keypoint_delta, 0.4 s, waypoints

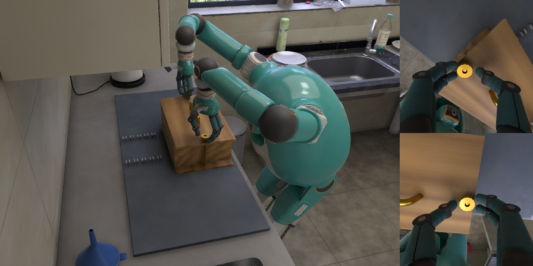R -42 674 1257, 0 100 -1, -39 1 92, 33, tips 0 -26 146, 12 25 147, -12 25 146. L 30 673 970, 0 100 0, -85 0 53, 33, tips 0 26 145, 12 -25 147, -12 -25 146. Base. Camera 828, 1 57 82, 100 -2 0

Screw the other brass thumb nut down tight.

R501500501536500534466500467t500500500i500499500m500500500 L500499498490501453509501547t500500500i500500500m500500500 B500500500
